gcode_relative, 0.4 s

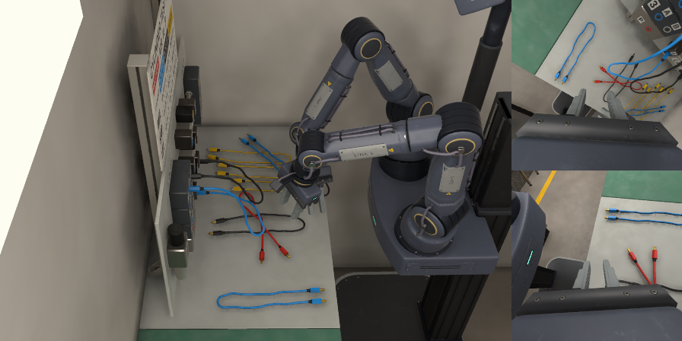R 351 54 107, -15 64 -75, 97 24 1, 23. L 443 197 280, 19 -10 -98, 52 -84 19, 40. Base. Camera 554 1254 1466, -2 -71 -71, -100 2 0

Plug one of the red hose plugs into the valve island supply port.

T1 G91 G1 X14.6 Y44.5 Z-36.5 A3.5 B1.6 C15.9 S23.4
T2 G91 G1 X-36.9 Y27.9 Z-33.4 A-3.2 B8.7 C7.6 S39.6
